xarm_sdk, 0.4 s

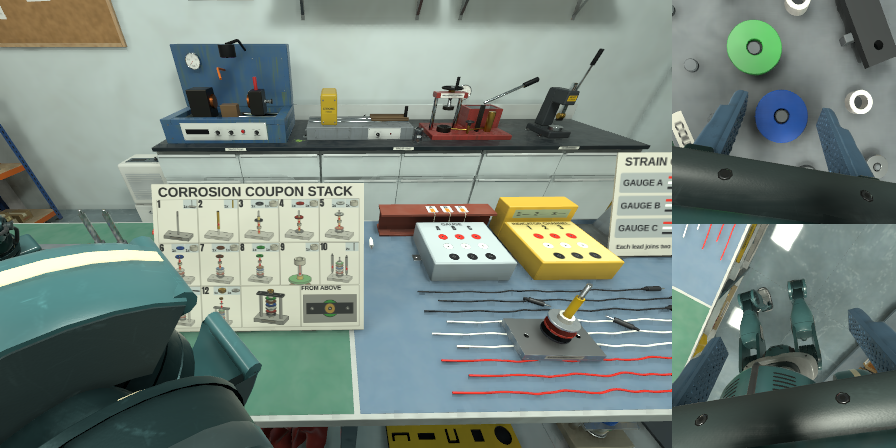R 335 -110 449, 0 0 -100, 0 -100 0, 110. L -88 898 42, -11 49 -87, 98 19 -1, 64. Base. Head 44 34. Camera 93 61 501, 60 57 -56, 69 -72 0
right.set_servo_cartesian([334.9, -110.5, 449.4, -180.0, 0.0, 0.0])
right.set_gripper_position(850)
left.set_servo_cartesian([-88.0, 898.0, 41.9, -179.3, -29.8, 100.8])
left.set_gripper_position(492)
base.move(0.0, 0.0, 0.0)
head.move(43.9, 34.1)

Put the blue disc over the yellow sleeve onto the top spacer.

right.set_servo_cartesian([335.0, -110.5, 449.4, -180.0, 0.0, 0.0])
left.set_servo_cartesian([-87.5, 898.3, 29.1, -179.3, -29.8, 100.7])
base.move(-0.2, 0.2, 0.0)
